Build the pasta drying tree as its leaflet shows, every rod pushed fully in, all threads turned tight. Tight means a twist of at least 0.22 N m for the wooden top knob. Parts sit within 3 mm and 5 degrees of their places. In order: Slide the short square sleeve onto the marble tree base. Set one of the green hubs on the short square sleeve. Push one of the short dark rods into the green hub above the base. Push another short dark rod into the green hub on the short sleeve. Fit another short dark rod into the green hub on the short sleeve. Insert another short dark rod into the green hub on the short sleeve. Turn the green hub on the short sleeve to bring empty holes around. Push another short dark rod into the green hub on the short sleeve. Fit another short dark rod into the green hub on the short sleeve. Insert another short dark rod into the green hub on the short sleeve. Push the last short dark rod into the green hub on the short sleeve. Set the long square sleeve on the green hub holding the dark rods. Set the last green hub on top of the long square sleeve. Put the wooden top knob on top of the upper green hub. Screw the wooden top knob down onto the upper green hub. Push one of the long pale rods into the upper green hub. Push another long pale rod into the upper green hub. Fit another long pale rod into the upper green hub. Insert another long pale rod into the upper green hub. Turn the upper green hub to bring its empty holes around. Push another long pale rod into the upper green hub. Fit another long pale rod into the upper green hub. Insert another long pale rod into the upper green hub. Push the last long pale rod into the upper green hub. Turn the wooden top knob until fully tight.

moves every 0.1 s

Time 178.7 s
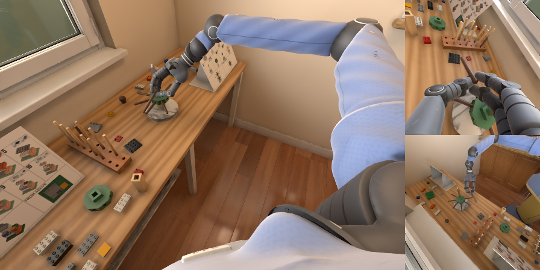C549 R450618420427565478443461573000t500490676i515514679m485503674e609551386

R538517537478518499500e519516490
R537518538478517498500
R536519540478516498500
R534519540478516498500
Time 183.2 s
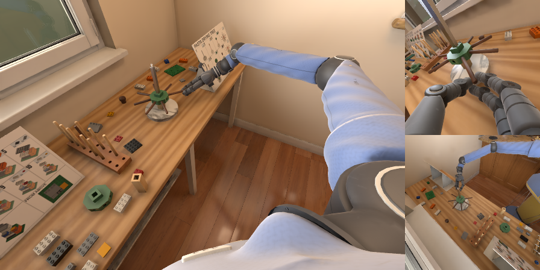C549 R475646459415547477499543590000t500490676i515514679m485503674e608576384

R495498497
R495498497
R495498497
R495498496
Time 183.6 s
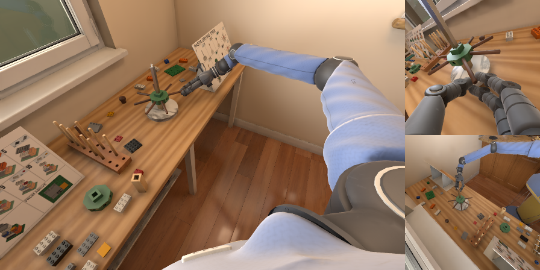C549 R473646458415547477499543590000t500490676i515514679m485503674e607576384

R495498496
R496499497e497498501
R495499497t500511495i500480491e496497502
R496498497e496501501
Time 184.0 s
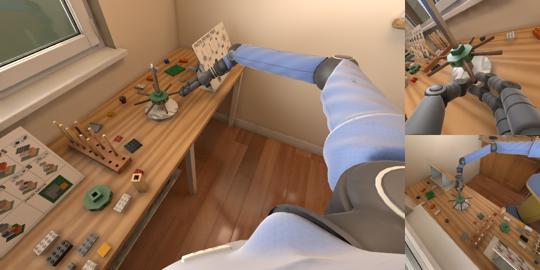C549 R472646458415547477500543590000t500490676i515514679m485503674e607576384

hold
hold
Rt500508497i500485494m500498499
Rt500503499i500495498m500499500
Rt500499500i500501500m500501500
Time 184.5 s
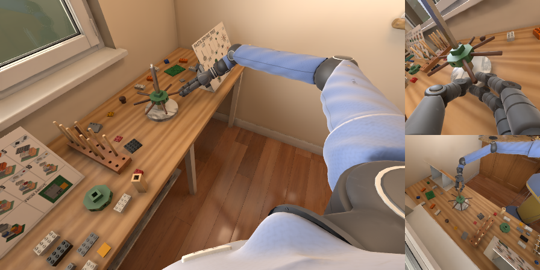C549 R471646457415547477500543590000t500489676i515515679m485503675e607576384

Rt500498500i500502500m500502500
Rt500496500i500502500m500504500
Rt500496500i500503500m500505500
Rt500491500i500506499m500511502
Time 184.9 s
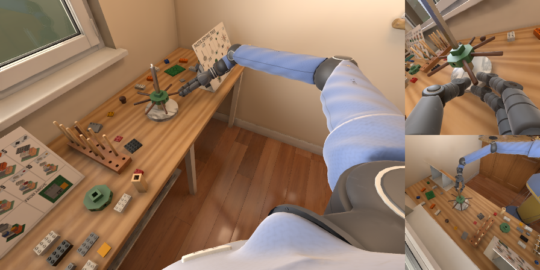C549 R471646457415547477499543590003t500486677i515517679m485506675e607576384

Rt500493500i500503499m500511503
Rm500510503
hold
R501497499
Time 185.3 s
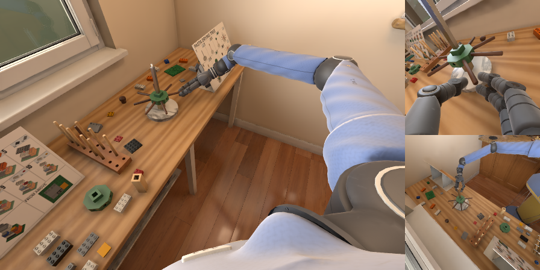C549 R471646457415547477499543590018t500479677i515520678m485518678e607576384

R505492501m500502500
R510485503501500499500
R514476502503499500500m500501500
R514468497507496501500
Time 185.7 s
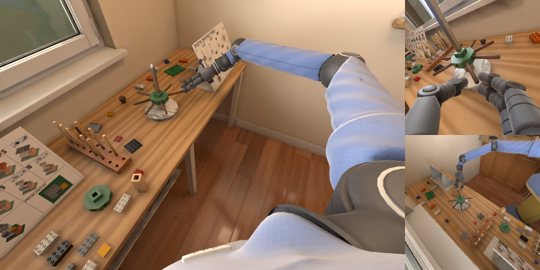C549 R476639458415548478498539592018t500479677i515520678m485519678e610573383

R500469481514492501500
R481473464520487502500
R470478456523485502500e506486499
R467481456524485503500e503486501
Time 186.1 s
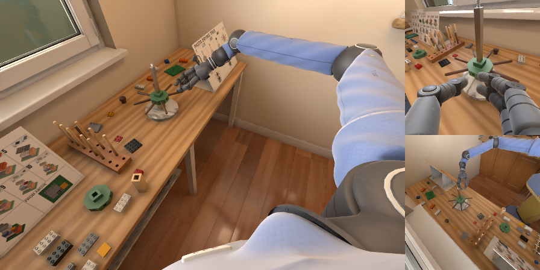C549 R468628443418553478480510597018t500479677i515520678m485519678e615566382

R465482458524484503500
R465482460524483503500
R464483462523483503500
R464484463523483503500e485488509
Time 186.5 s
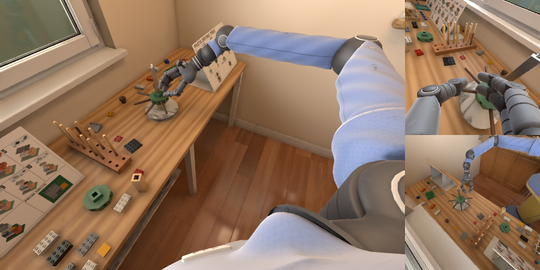C549 R452621427421557478457474586018t500479677i515520678m485519678e613561384

R463485465523483503500e481487511
R462485467522482503500e477486511
R461487468522482502500
R460487470522482502500
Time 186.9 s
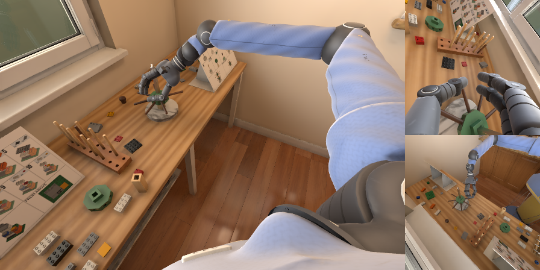C549 R436616413425562478438446558018t500479677i515520678m485519678e603554389

R459487473522482503500
R459488474521481503500e464483514
R459489475521481502500e461480514
R457489477521481503500e459483512
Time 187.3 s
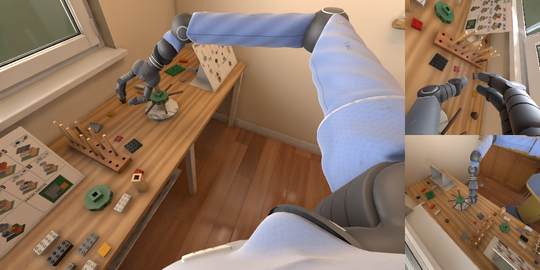C549 R418612402429567477430431518018t500479677i515520678m485519678e587547395

R456490479521480503500e455481510
R456491481521480502500
R455490483520480503500
R454492484520480503500
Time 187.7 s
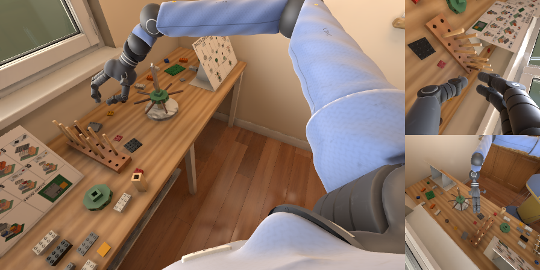C549 R398607395433571477434429474018t500479677i515520678m485519678e566537399

R454494486520480503500e447478502
R453493488519479503500
R452494490519479502500
R452496491519479502500
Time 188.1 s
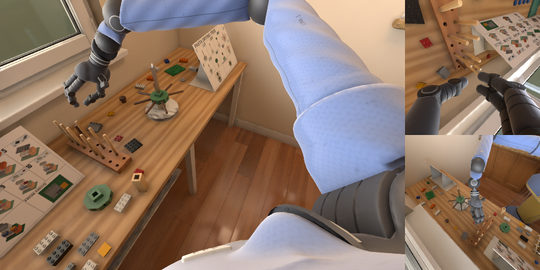C549 R380606390437574477449438440018t500479677i515520678m485519678e542528399

R453496493518480503500e446481492
R457499494516482503500e450482490
R467509496513485502500
R477519497509490501500
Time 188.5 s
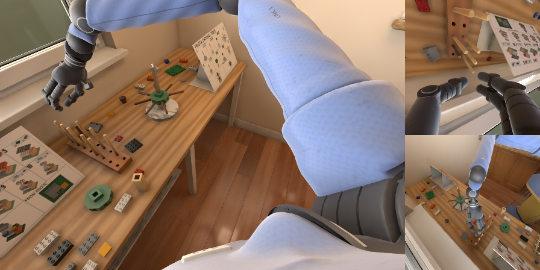C549 R361609389441578478473455415018t500479677i515520678m485519678e521521395

R488521498505495501500
R496517498
R500511499
R500506499
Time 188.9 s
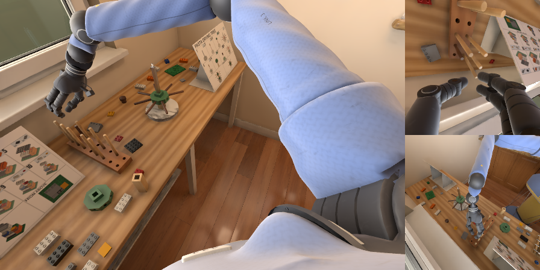C549 R359616388441578478476458413018t500479677i515520678m485519678e516524394

R499502499
hold
hold
hold
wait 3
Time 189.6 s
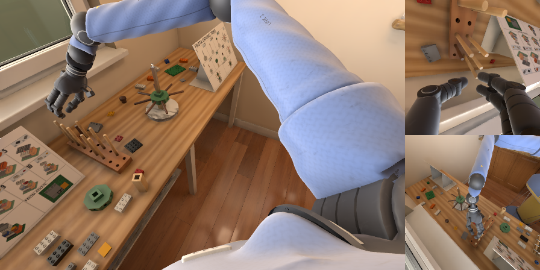C549 R359617388441578478476458413018t500479677i515520678m485519678e516525394

R499507499
R499515499
R499523499e495515501
R499527499e494517501
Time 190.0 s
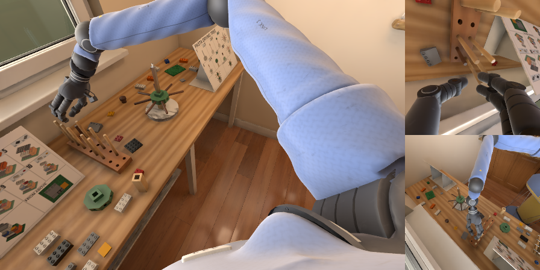C549 R359623388441578478476458413018t500479677i515520678m485519678e515528395

R500530498e494519501
R500528498
R500522499
R500516499
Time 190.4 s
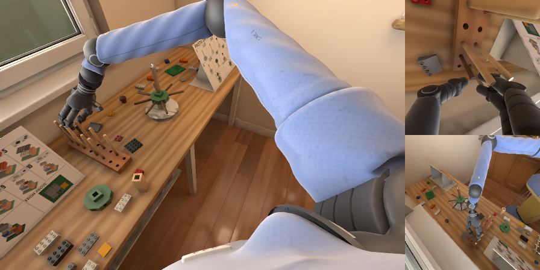C549 R359636388441578478476457413018t500479677i515520678m485519678e514535395

R500509499
R499504499
hold
hold
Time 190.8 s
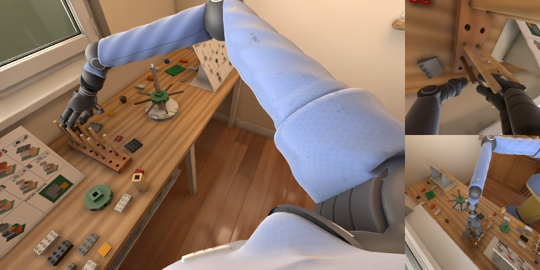C549 R359638388441578478476458413018t500479677i515520678m485519678e513538395

hold
R500499498
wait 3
Rt500505500i500495500m500496500
hold
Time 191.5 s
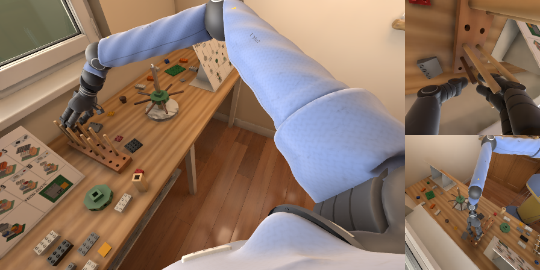C549 R359639388441578478476458413017t500480677i515519678m485519678e513538395

Rt500505500i500495500m500496500
Rt500505500i500495500m500496500
Rt500505500i500495500m500496500
Rt500505500i500495500m500496500
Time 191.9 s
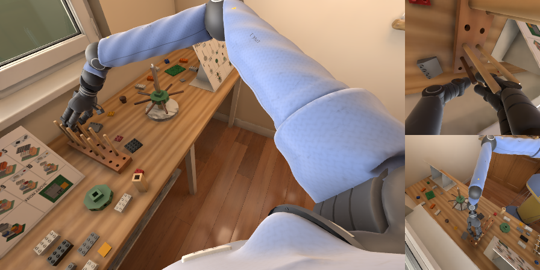C549 R359639388441578478476458413006t500486677i515514679m485514678e513538395

Rt500500499i500500499m500495500
Rt500499499i500500499m500495500
Rm500495500
Rt500505499i500495499m500499499
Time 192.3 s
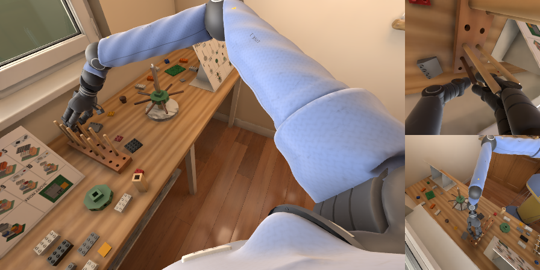C549 R359639388441578478476458413004t500485676i515514678m485509678e513538395

Rt500511496i500491497m500496497
Rt500516493i500487495m500493495
Rt500515493i500486494m500493496
Rt500513494i500485494m500495498
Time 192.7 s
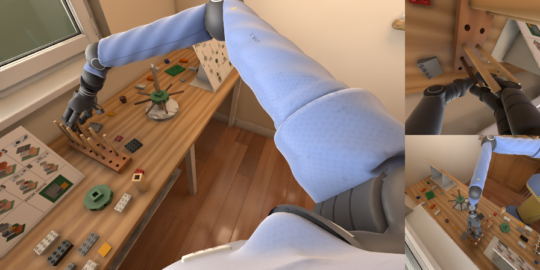C549 R359639388441578478476458413000t500490675i515514678m485503674e513538395

Rt500512495
hold
hold
R499491499
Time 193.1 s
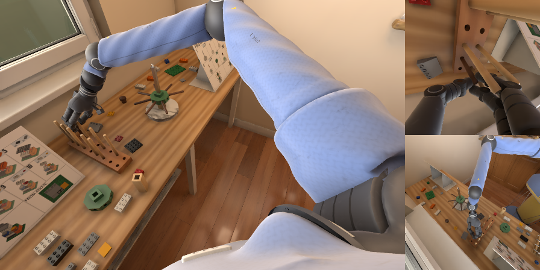C549 R359639388441578478476458413000t500490675i515514678m485503675e513538395

R500481499
R501470499500499500500
R503462500501498500500e506478499
R513457503504495502500e519474501
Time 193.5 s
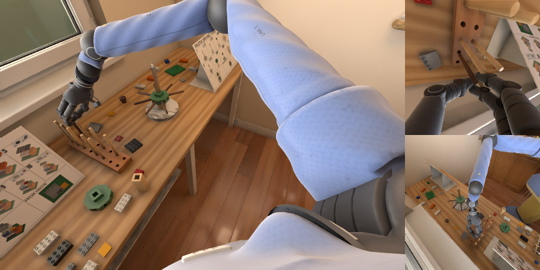C549 R359627388441578478477458412000t500490675i515514678m485503675e516531395

R526457506507491505500e533473503
R541470511510487508500e548479505
R551484514514484510500
R556494515516482511500
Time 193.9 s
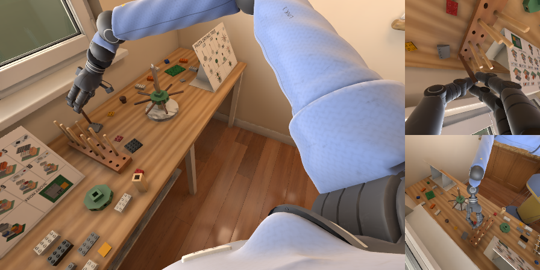C549 R376614393437575480497472404000t500490675i515514678m485503675e536521397

R556497515516482511500e562498502
R556500515516482510500e560499499
R556501515517482510500e560500496
R556503515517483510500e559504494
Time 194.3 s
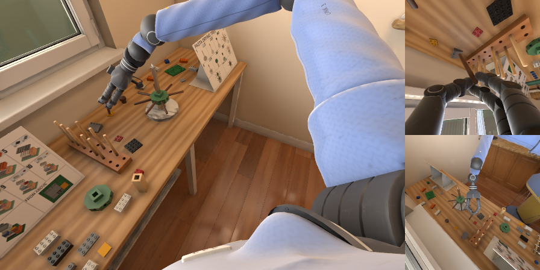C549 R400614400430569480526499403000t500490675i515514678m485503675e563519396

R556504515518484510500e558506492
R556506514518484510500e556508490
R556507515518484510500i500484493e556507487
R555508515519485510500e551510486
